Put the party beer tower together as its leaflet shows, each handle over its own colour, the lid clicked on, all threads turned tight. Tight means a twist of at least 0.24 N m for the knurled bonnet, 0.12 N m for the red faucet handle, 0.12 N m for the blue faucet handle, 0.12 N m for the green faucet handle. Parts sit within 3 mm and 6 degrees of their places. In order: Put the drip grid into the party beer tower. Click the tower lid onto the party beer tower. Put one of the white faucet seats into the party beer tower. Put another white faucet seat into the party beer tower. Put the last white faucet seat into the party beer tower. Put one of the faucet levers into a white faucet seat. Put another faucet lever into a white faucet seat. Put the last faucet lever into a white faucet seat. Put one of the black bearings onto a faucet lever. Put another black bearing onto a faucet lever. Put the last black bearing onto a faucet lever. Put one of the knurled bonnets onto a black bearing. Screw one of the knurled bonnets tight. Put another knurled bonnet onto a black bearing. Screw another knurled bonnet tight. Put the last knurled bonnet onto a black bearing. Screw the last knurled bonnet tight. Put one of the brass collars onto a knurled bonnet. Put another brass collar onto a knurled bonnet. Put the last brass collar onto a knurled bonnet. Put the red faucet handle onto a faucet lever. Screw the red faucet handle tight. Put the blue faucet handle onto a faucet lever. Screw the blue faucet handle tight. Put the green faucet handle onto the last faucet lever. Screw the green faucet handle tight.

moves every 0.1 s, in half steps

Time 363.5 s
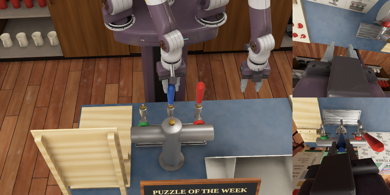C550 R512744460500600500598500520030e486638503 L588757468500600500400500501044e573641502

R500498503500500500490
R500498503500500500490
R497498502500500500490
hold
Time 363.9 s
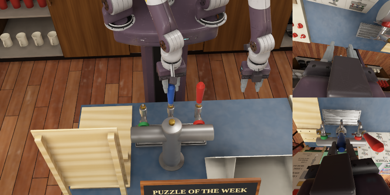C550 R512744460500600500598500520030e486638503 L588757468500600500400500501044e573641502

hold
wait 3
R500498503500550500500
R500498503500600500500
R498498501498614501500
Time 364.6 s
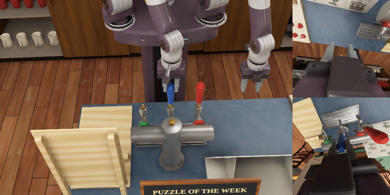C550 R512744460500600500599500483030e486638503 L588757468500600500400500501044e573641502

R497498502498616501500
R497498502498618501500
R497498502498616501500
R497498502498616501500
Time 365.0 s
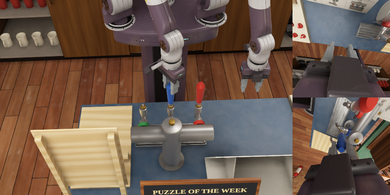C550 R512744460500600500550500414030e486638503 L588757468500600500400500501044e573641502

R500498503500616500500
R500498503500616500500
R498498501498616501500
R498498501498616501500
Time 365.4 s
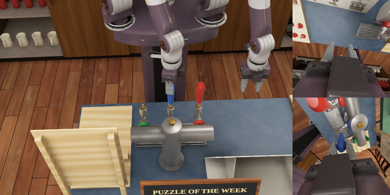C550 R512744460500600500465500406030e486639503 L588757468500600500400500501044e573641502

R498498501497616500500
R497498502497616500500
R496498501498616501500
R496498501498616501500
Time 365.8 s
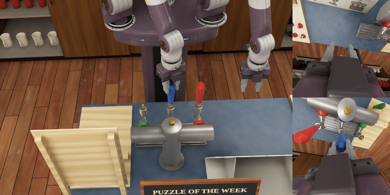C550 R512744460501600500405501468030e486639503 L588757468500600500400500501044e573641502

R496498501498616501500
R497498502498616501500
R497498502500616503500
R497498502500616503500
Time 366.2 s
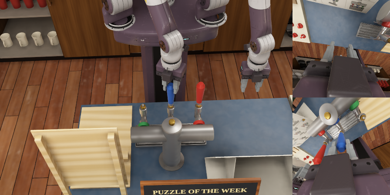C550 R512744460501600500415501552030e486639503 L588757468500600500400500501044e573641502

R497498502498618501500
R497498502498618501500
R497498502498616501500
R497498502500616500500
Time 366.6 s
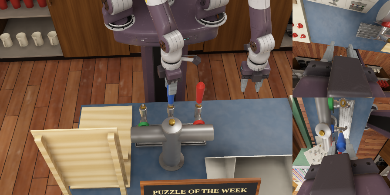C550 R512744460500600500487500599030e486639503 L588757468500600500400500501044e573641503

R498498504500616500500
R498498504498618501500
R497498502498608501500
R498498501500568500500
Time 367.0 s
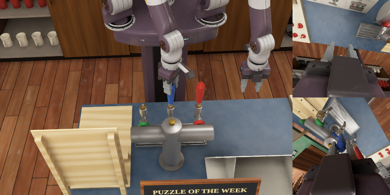C550 R512744460500600500566500575030e486639503 L588757468500600500400500501044e573641502

R498498501500526500512
hold
hold
hold
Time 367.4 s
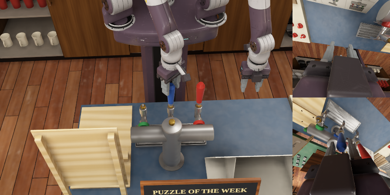C550 R512744460500600500575500567042e486639503 L588757468500600500400500501044e573641502

R497498502500492500500
R497498502500452500500
R498498501500410500500
R498498501500392500500
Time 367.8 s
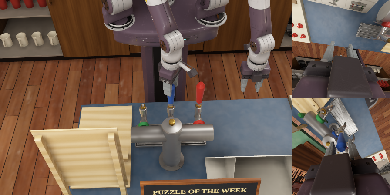C550 R512744460500600500537500593042e486639503 L588757468500600500400500501044e573641502

R497498502502388499500
R498500504502388499500
R500500503502388499500
R498498501500388500500
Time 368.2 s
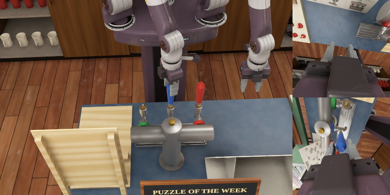C550 R512744460500600500455500589042e486639503 L588757468500600500400500501044e573641502

R497498502500388500500
R497498502502386499500
R498498501502386499500
R498498501502388499500
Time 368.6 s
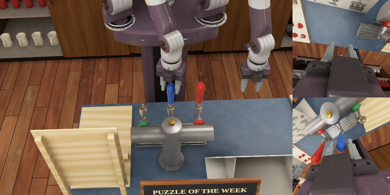C550 R512744460500600500403500524042e486639503 L588757468500600500400500501044e573641502

R498498504500388500500
R498498504500388500500
R497500502500388500500
R498500501502388499500
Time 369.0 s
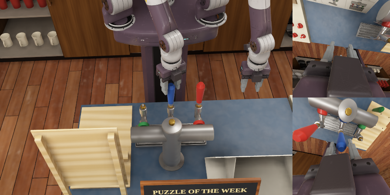C550 R512744460500600500418500443042e486639503 L588757468500600500400500501044e573641502

R498498501503388500500
R498498501500388500500
R497498502500386500500
R498498504500388500500
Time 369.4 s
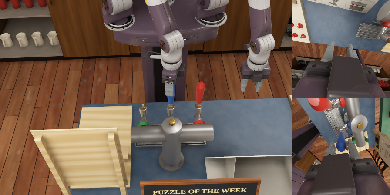C550 R512744460500600500489500401042e486639503 L588757468500600500400500501044e573641502

R498498504500388500500
R497500502500388500500
R498498501502394499500
R498498501502434499500
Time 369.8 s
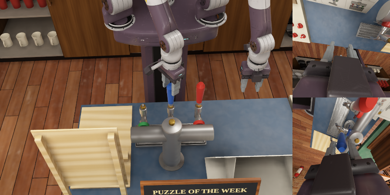C550 R512744460500600500563500422042e486639503 L588757468500600500400500501044e573641502

R498498501500476500460
R497500502500496500460
R497498502500500500460
R498498504500500500490
R498498504500500500490
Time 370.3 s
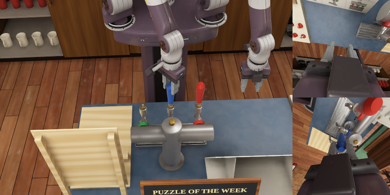C550 R512744460500600500567500426030e486639503 L588757468500600500400500501044e573641502

R498498501500500500490
hold
hold
hold
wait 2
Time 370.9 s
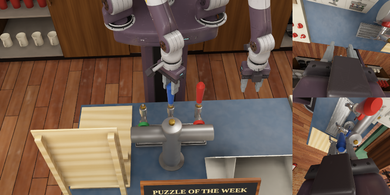C550 R512744460500600500567500426030e486639503 L588757468500600500400500501044e573641502

R497500502497550500500
R497500502497598500500
R498500501498612501500
R498500501500614500500
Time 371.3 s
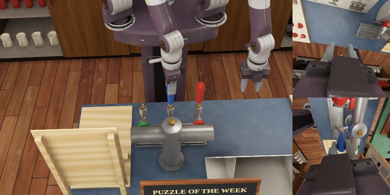C550 R512744460500600500505500400030e486639503 L588757468500600500400500501044e573641502

R498500501498614501500
R497500502498614501500
R497500502497616500500
R497500502497614500500
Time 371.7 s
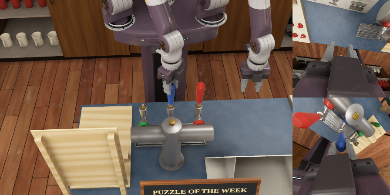C550 R512744460500600500427500432030e486639503 L588757468500600500400500501044e573641502

R498498501498614501500
R498498501498616501500
R496498501498614501500
R497498502498614501500
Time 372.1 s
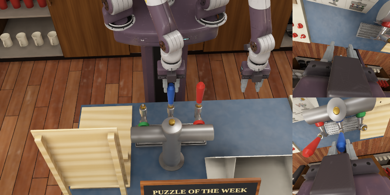C550 R512744460501600500401501512030e486639503 L588757468500600500400500501044e573641502

R497498502498616501500
R495498504500614503500
R495498504500614503500
R497498502500612503500
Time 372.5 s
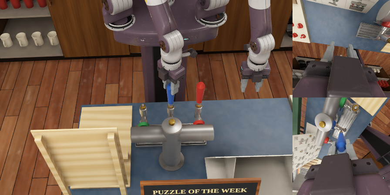C550 R512744460500600500445500584030e486639503 L588757468500600500400500501044e573641503

R498498504500594500500
R498498504500572500500
R497498502500552500500
R497498502500534500500
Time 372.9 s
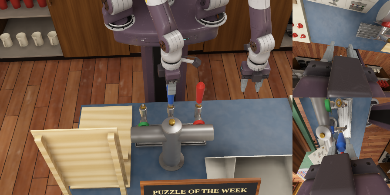C550 R512744460500600500491500600030e486639503 L588757468500600500400500501044e573641503

R497498502500518500500
hold
hold
R498498501500486500500
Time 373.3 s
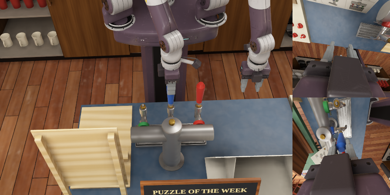C550 R512744460500600500494500600030e486639503 L588757468500600500400500501044e573641502

R498498501500470500500
R498498501500464500500
R497498502500466500500
R498498504500480500500
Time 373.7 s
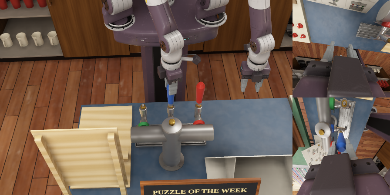C550 R512744460500600500470500595030e486639503 L588757468500600500400500501044e573641502

hold
hold
hold
R498498501500500500518
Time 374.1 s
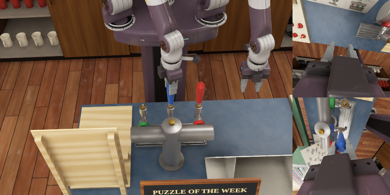C550 R512744460500600500469500595033e486639503 L588757468500600500400500501044e573641502

hold
hold
hold
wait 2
R497478502
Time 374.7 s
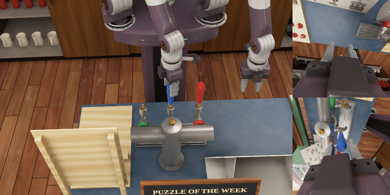C550 R512744460500600500469500595048e486639503 L588757468500600500400500501044e573641502

R494458499500498500500
R476454486499488498500
R457464470500478500500
R440496458500472500500
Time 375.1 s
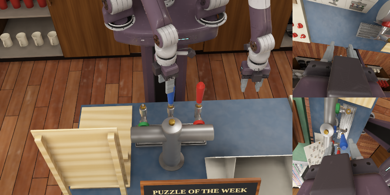C550 R506736456500600500458500591048e482635505 L588757468500600500400500501044e573641502

R429530448500468500500
R425548447500464500500
R427550445500464500500
R428552450500464500500
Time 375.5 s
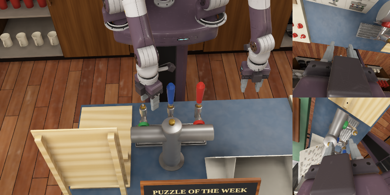C550 R490746443501600501436500577048e477641495 L588757468500600500400500501044e573641502

R430556453498464501500
R430560453498464501500
R433564453498464501500
R436568454497464500500
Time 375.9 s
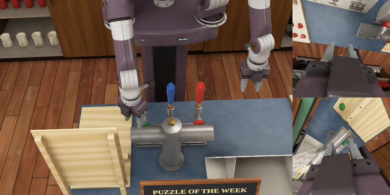C550 R475759432500600501417500556048e470652483 L588757468500600500400500501044e573641503

R439570454497464500500
R441572457498464501500
R444574460498464501500
R450582465497464500500
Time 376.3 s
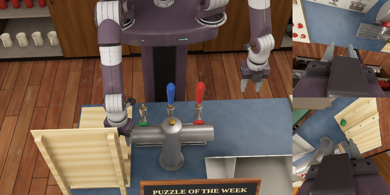C550 R463775423500600501405500532048e463667473 L588757468500600500400500501044e573641503

R458588469497464500500
R467588477497464500500
R479584486498466501500
R489568493498472501500
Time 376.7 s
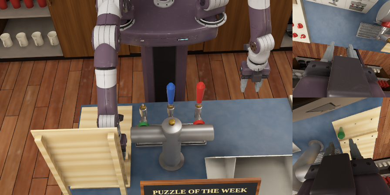C550 R457794418500600501400500507048e459685467 L588757468500600500400500501044e573641503

R496546498497482500500
R498522501496492501500
R500506503
hold
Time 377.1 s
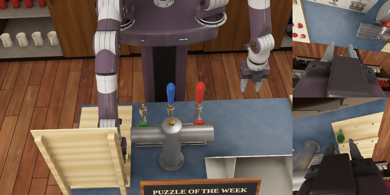C550 R456798418500600500400500501048e459691466 L588757468500600500400500501044e573641503

R501500502500500500500
hold
hold
R500498503
hold
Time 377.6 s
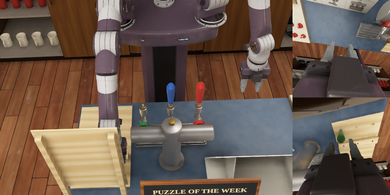C550 R456799418500600500400500501048e459691466 L588757468500600500400500501044e573641503

hold
hold
hold
R501498502
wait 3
R500512500
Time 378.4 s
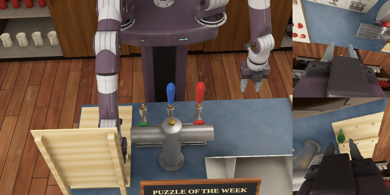C550 R457799418500600500400500501048e459691466 L588757468500600500400500501044e573641503

R500524500
R501528502
R500526503
R498526501
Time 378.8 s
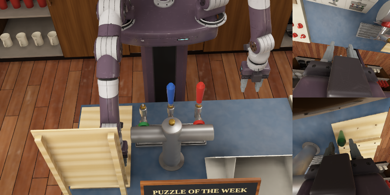C550 R457805418500600500400500501048e459697466 L588757468500600500400500501044e573641503

R498524501
R501524502
R501520502
R500512503
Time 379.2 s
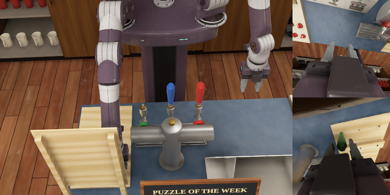C550 R457810417500600500400500501048e459702465 L588757468500600500400500501044e573641503

hold
R498498501
hold
R500498503500500500460
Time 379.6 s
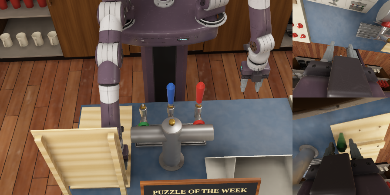C550 R457811418500600500400500501044e459703465 L588757468500600500400500501044e573641503

R500498503500500500460
R501498502500500500469
hold
hold
R498498501
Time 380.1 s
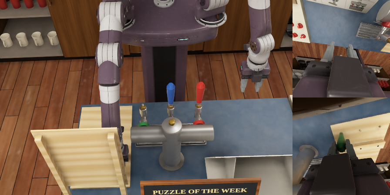C550 R457811418500600500400500501030e459703465 L588757468500600500400500501044e573641503

hold
hold
hold
R500474503
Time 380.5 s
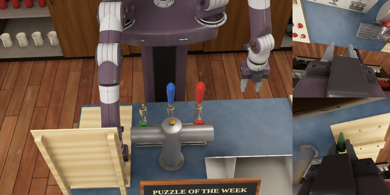C550 R457810418500600500400500501030e459703465 L588757468500600500400500501044e573641503

R500450503500496500500
R499426508500480500500
R499408516500462500500
R500398523502450499500
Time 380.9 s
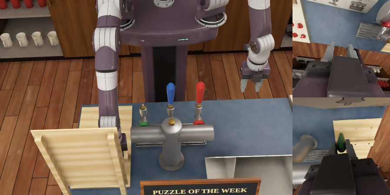C550 R457793419500600499402500481030e459688467 L588757468500600500400500501044e573641503

R500394526502442499500
R499392528503436500500
R503394533503432500500
R510400535503430500500
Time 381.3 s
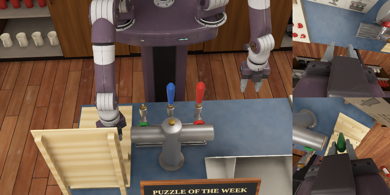C550 R457771426500600499422499437030e459666474 L588757468500600500400500501044e573641503

R516404541503430500500
R524414547503430500500
R532420551502428499500
R540428555502428499500
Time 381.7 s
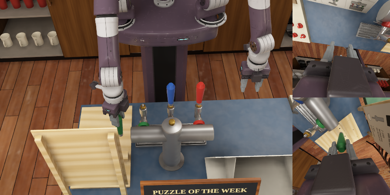C550 R463753435500600499465499406030e462649485 L588757468500600500400500501044e573641503

R548434559503428500500
R556440565503428500500
R560446570503428500500
R558456571502430499500
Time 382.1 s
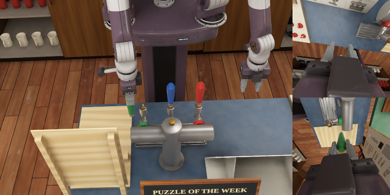C550 R476741449499600499518499402030e468637499 L588757468500600500400500501044e573641502

R553466568503436498500
R540482555503450498500
R526494540502466499500
R513498523502482499500
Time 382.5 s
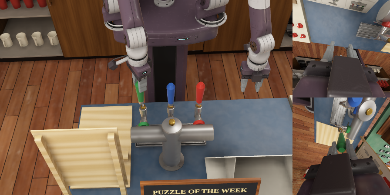C550 R484738460500600499549499413030e471632508 L588757468500600500400500501044e573641502

R505498509
hold
hold
hold
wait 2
